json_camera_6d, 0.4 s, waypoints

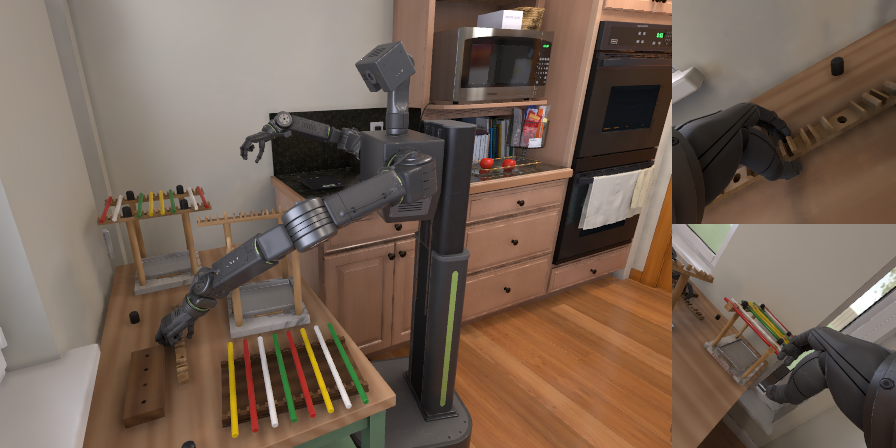R -328 -254 1463, -28 96 10, -73 -15 -67, 37, tips 12 14 105, 20 64 105, 5 64 106, -8 33 55, -18 32 50. L -401 290 964, -10 81 58, 91 -16 39, 37, tips 12 -15 105, 20 -64 105, 5 -64 105, -8 -34 55, -18 -33 50. Base. Camera 614, -2 -94 -35
{"right": {"position": [-0.328, -0.254, 1.463], "rotation": [0.625, 0.257, -0.737, -0.729, -0.145, -0.669], "gripper": 0.037, "thumb": [0.012, 0.014, 0.105], "index": [0.020, 0.064, 0.105], "middle": [0.005, 0.064, 0.106], "ring": [-0.008, 0.033, 0.055], "little": [-0.018, 0.032, 0.050]}, "left": {"position": [-0.401, 0.290, 0.964], "rotation": [-0.407, -0.568, 0.715, 0.907, -0.162, 0.387], "gripper": 0.037, "thumb": [0.012, -0.015, 0.105], "index": [0.020, -0.064, 0.105], "middle": [0.005, -0.064, 0.105], "ring": [-0.008, -0.034, 0.055], "little": [-0.018, -0.033, 0.050]}, "base": [0.000, 0.000, 0.000]}

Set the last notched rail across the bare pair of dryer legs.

{"right": {"position": [-0.328, -0.254, 1.463], "rotation": [0.625, 0.257, -0.737, -0.729, -0.146, -0.669], "gripper": 0.037, "thumb": [0.012, 0.014, 0.105], "index": [0.020, 0.064, 0.105], "middle": [0.005, 0.064, 0.106], "ring": [-0.008, 0.033, 0.055], "little": [-0.018, 0.033, 0.049]}, "left": {"position": [-0.401, 0.292, 0.964], "rotation": [-0.408, -0.568, 0.715, 0.907, -0.162, 0.388], "gripper": 0.027, "thumb": [0.013, -0.020, 0.105], "index": [0.020, -0.059, 0.105], "middle": [0.005, -0.059, 0.105], "ring": [-0.008, -0.034, 0.056], "little": [-0.018, -0.033, 0.050]}, "base": [0.000, 0.000, 0.000]}
